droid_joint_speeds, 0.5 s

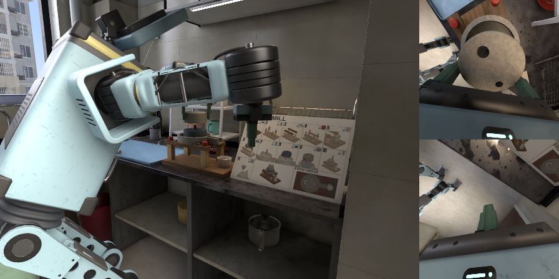R joints 141 71 -104 118 -81 92 -11, 433 -354 201, 1 -1 -100, 85 -52 1, 0. L joints 130 21 -87 89 100 -97 -44, 525 73 240, 0 0 -100, 93 -38 0, 107. Torso joints 376. Base. Camera -155 -873 363, 62 76 -19, 78 -63 1

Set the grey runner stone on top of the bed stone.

[0.00, 0.00, 0.00, 0.00, 0.00, 0.00, 0.00, 1.00, -0.07, 0.02, -0.02, 0.05, -0.06, 0.05, 0.02, 0.12, 0.000, 0.000, 0.000, 0.000]
